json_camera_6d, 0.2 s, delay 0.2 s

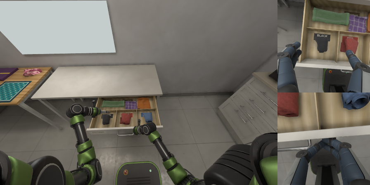R -2 344 843, -1 45 89, 100 -3 3, 0, tips 0 -4 145, 12 4 146, -12 5 146. L -323 170 800, -2 27 96, 100 -3 3, 120, tips 0 69 145, 12 -68 146, -12 -68 147. Base. Head -3 49. Camera 1606, 0 -66 -75
{"right": {"position": [-0.002, 0.344, 0.843], "rotation": [-0.042, -0.894, 0.446, 0.999, -0.034, 0.027], "gripper": 0.000, "thumb": [0.000, -0.004, 0.145], "index": [0.012, 0.004, 0.146], "middle": [-0.012, 0.005, 0.146]}, "left": {"position": [-0.323, 0.170, 0.800], "rotation": [-0.040, -0.963, 0.266, 0.999, -0.034, 0.027], "gripper": 0.120, "thumb": [0.000, 0.069, 0.145], "index": [0.012, -0.068, 0.146], "middle": [-0.012, -0.068, 0.147]}, "base": [0.000, 0.000, 0.000], "head": [-0.049, 0.849]}

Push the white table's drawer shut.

{"right": {"position": [-0.004, 0.307, 0.876], "rotation": [-0.040, -0.928, 0.371, 0.999, -0.031, 0.031], "gripper": 0.000, "thumb": [0.000, -0.002, 0.144], "index": [0.012, 0.003, 0.146], "middle": [-0.012, 0.005, 0.145]}, "left": {"position": [-0.323, 0.170, 0.801], "rotation": [-0.040, -0.963, 0.266, 0.999, -0.034, 0.027], "gripper": 0.121, "thumb": [0.000, 0.069, 0.145], "index": [0.012, -0.068, 0.146], "middle": [-0.012, -0.069, 0.147]}, "base": [0.000, 0.000, 0.000], "head": [-0.051, 0.851]}
